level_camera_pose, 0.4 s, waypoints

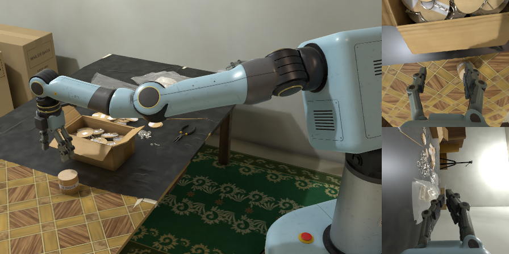R 157 723 1705, -99 5 -13, -5 -100 1, 3. L -400 760 1153, 0 100 0, 84 0 -54, 80. Camera 1269, 0 50 87, 100 -1 0
R539681676401505487495400501003 L400690538500600500584500446080

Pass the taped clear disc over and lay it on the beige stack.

R539681676401505487495400501000 L406696529501600499584499446083
